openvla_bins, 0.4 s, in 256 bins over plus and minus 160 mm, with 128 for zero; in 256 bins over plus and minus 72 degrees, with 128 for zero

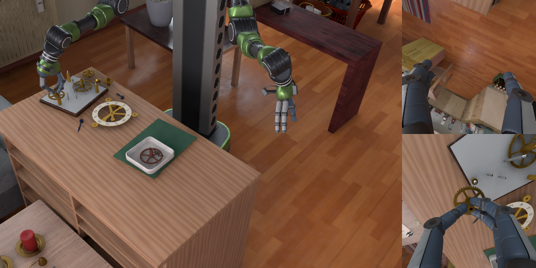R -607 -183 1877, -1 72 69, 79 -42 44, 2, tips 0 -10 145, 12 10 146, -12 9 146. L 303 -39 1585, 11 96 25, 47 -28 84, 126, tips 0 75 145, 12 -74 147, -12 -74 147. Base. Camera 2073, 4 -74 -67

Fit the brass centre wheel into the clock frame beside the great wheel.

149 75 168 128 129 128 0 128 128 128 128 128 128 128 127 128 128 128 128 128 128 128 255 128 128 128 128 128 128 128 128 128 128 128 128
